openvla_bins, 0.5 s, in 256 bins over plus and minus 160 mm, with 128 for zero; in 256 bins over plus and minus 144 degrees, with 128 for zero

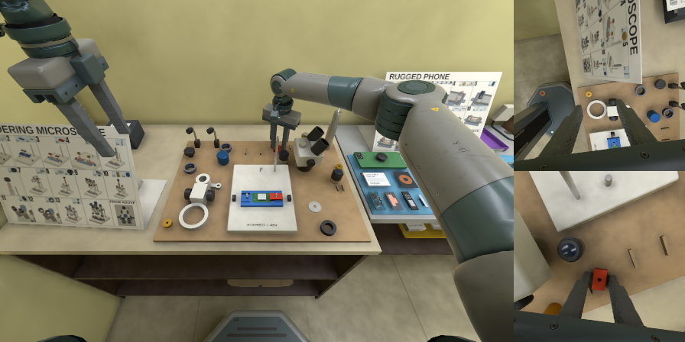R 86 -98 811, 0 67 74, -86 -38 35, 35. L -297 -67 420, 1 67 75, 0 -75 67, 63. Base. Head 0 48. Camera 567, 0 -67 -74

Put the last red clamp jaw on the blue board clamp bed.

126 115 113 128 129 129 33 128 128 128 128 128 128 125 128 128 128 128 128
